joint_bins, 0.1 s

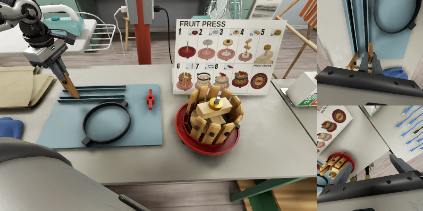R joints 107 35 -102 61 -77 95 -155, 561 -273 301, 0 0 -100, 0 -100 0, 110. L joints 96 93 -103 98 -92 84 -71, 340 516 165, 0 1 -100, -97 -24 0, 11. Torso joints 455. Base. Head 26 52. Camera 108 33 522, 56 27 -78, 43 -90 0

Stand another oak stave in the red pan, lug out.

128 128 128 128 128 128 128 255 126 120 131 140 127 128 127 0 128 128 128 128 128 128
